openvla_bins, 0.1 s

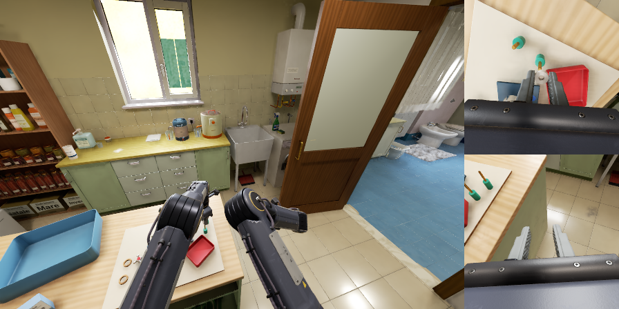R 146 324 795, -51 26 82, 75 -34 57, 34. L -145 346 810, 0 86 51, 61 40 -69, 21. Base. Camera 821, 0 -86 -51

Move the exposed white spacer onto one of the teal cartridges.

128 128 128 128 128 128 79 128 129 129 128 128 128 41 128 128 128
